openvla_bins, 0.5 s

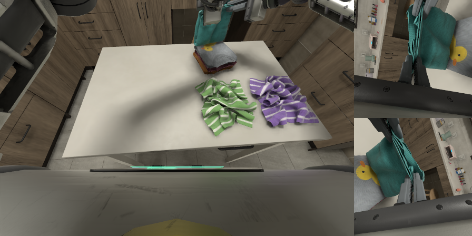R 202 -419 444, -62 -37 69, 1 -89 -46, 5. L 111 -394 429, 8 -50 86, 10 87 49, 6. Base. Head 0 62. Camera 1227, 0 -47 -88

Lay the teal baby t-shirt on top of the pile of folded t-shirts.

137 157 122 126 128 126 0 137 156 123 126 130 127 14 128 128 128 128 128
